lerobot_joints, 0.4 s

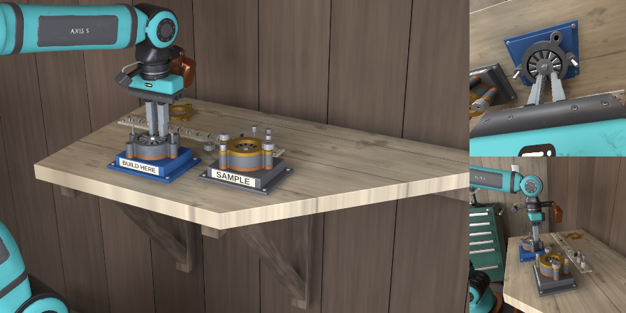R joints 21 -22 123 0 79 -15, 402 -130 75, 0 0 -100, 10 100 0, 15. Camera -925 -918 712, 83 38 -42, 41 -91 -2
{"j1.pos": 20.9, "j2.pos": -22.3, "j3.pos": 123.1, "j4.pos": 0.1, "j5.pos": 79.1, "j6.pos": -15.3, "grip.pos": 13}

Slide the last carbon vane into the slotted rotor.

{"j1.pos": 23.6, "j2.pos": -17.7, "j3.pos": 117.9, "j4.pos": 0.2, "j5.pos": 79.7, "j6.pos": -18.1, "grip.pos": 13}
